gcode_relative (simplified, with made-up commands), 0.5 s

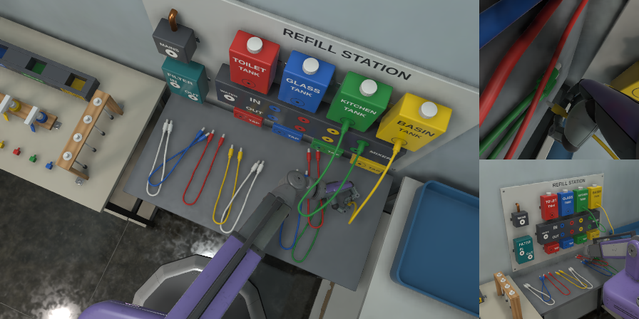R 553 -428 776, -51 -78 -37, 85 -51 -12, 0, tips 18 35 103, 19 57 102, 7 34 82, -9 30 75, -17 31 66. Base. Camera 308 -129 2017, 25 6 -97, 23 -97 -1

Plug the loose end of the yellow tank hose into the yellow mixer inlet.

G91 G1 X10.6 Y29.6 Z14.6 A4.9 B-5.9 C-2.7 S0.0
M100 (thumb) 0.5 3.5 -2.0
M100 (index) 0.9 -3.4 -3.0
M100 (middle) 0.6 -1.3 -6.3
M100 (ring) 0.3 -1.4 -5.3
M100 (little) 0.6 -1.1 -6.9
